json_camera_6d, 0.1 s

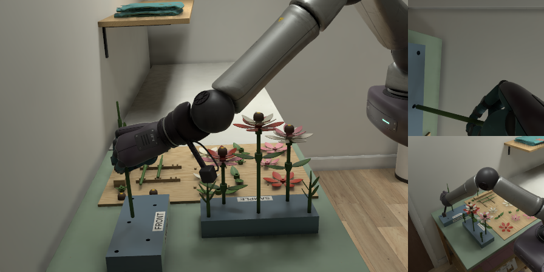R -159 64 921, -39 36 85, -87 17 -47, 0, tips 16 38 123, 17 53 125, 6 45 64, -10 43 57, -22 42 52. Base. Camera 532, -4 -94 -33
{"arm": {"position": [-0.159, 0.064, 0.921], "rotation": [0.311, 0.918, -0.247, -0.867, 0.167, -0.470], "gripper": 0.000, "thumb": [0.016, 0.038, 0.123], "index": [0.017, 0.053, 0.125], "middle": [0.006, 0.045, 0.064], "ring": [-0.010, 0.043, 0.057], "little": [-0.022, 0.042, 0.052]}, "base": [0.000, 0.000, 0.000]}

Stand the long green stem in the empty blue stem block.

{"arm": {"position": [-0.160, 0.070, 0.922], "rotation": [0.310, 0.919, -0.244, -0.864, 0.165, -0.475], "gripper": 0.000, "thumb": [0.017, 0.042, 0.122], "index": [0.017, 0.049, 0.124], "middle": [0.006, 0.045, 0.063], "ring": [-0.010, 0.043, 0.056], "little": [-0.021, 0.042, 0.052]}, "base": [0.000, 0.000, 0.000]}
